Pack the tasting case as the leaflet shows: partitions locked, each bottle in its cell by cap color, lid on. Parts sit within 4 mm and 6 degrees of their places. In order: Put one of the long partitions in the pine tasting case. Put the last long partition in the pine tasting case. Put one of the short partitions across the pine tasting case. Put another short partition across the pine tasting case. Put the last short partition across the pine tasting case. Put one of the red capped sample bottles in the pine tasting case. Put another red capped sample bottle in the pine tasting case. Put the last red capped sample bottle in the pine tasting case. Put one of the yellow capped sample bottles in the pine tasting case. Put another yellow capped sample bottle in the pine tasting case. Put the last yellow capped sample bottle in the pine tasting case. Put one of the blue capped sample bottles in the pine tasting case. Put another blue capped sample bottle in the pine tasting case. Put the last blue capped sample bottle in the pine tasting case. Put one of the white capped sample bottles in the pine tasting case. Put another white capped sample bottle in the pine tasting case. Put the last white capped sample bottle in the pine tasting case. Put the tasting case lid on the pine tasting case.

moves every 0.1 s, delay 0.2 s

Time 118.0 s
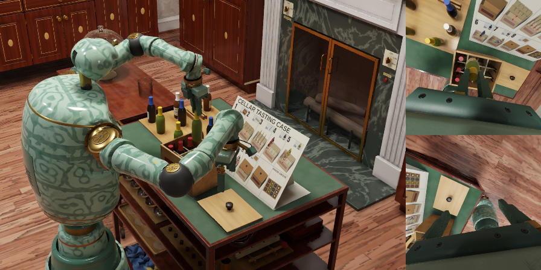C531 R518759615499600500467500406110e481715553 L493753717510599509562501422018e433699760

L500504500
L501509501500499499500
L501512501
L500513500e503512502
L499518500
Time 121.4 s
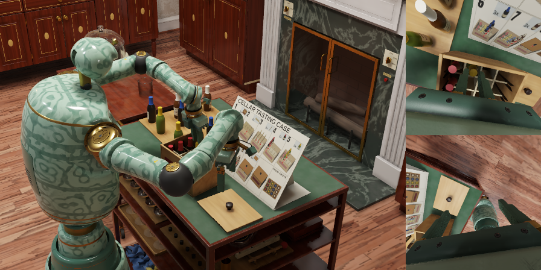C531 R518759615499600500467500406110e481714553 L494781717511599509562500422022e436716762

L485475529
L480490540500500501500
L477502545
L476506547
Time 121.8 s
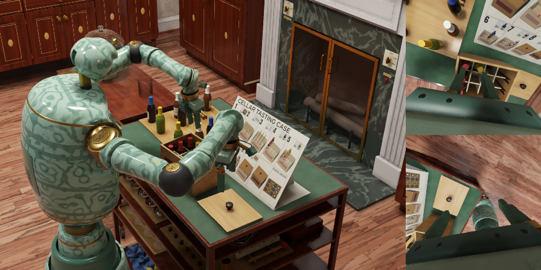C531 R518759615499600500467500406110e481714553 L488770728511599509562500422036e427709771

L477506547500500501500
L477506546
L478508542
L482510535
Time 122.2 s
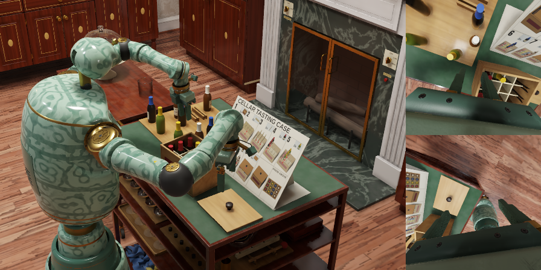C531 R518759615499600500467500406110e481714553 L478773747510599509562500422036e412713783

L487512525
L493514514
L497514506
L499510502
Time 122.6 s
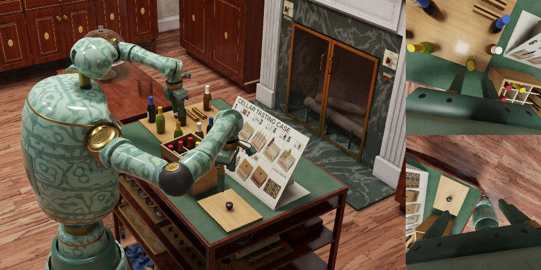C531 R518759615499600500467500406110e481714553 L473778758510599509562500422036e403717788

L499506500
hold
L500501500
L500500500
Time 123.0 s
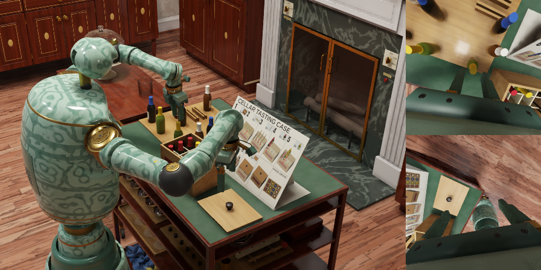C531 R518759615499600500467500406110e481714553 L473781759510599509562501422036e403718788

hold
hold
L499509499
L499518498
L499522499
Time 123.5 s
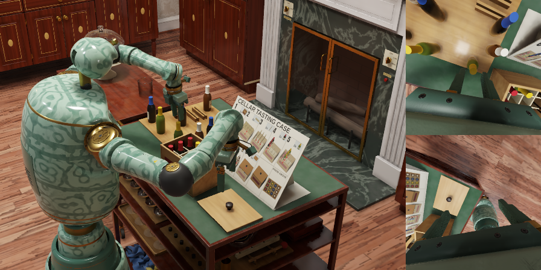C531 R518759615499600500467500406110e481714553 L473782759510599509562501422036e403719788

L500518500
L500511500
hold
hold
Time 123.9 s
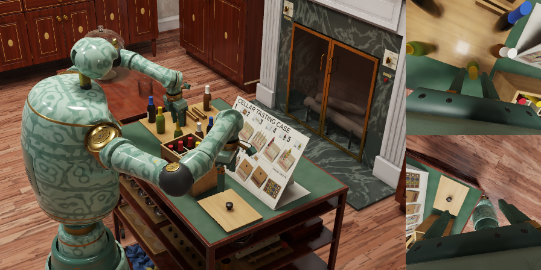C531 R518759615499600500467500406110e481714553 L473790758510599509562501422036e404723788

L499499500500500500464
hold
hold
hold
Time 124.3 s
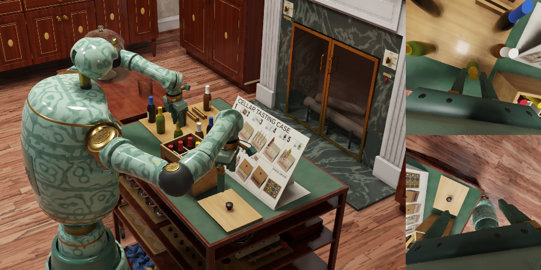C531 R518759615499600500467500406110e481714553 L472790758510599509562501422018e404723788

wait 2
L500489499
L500477499
L500462499
L499452500
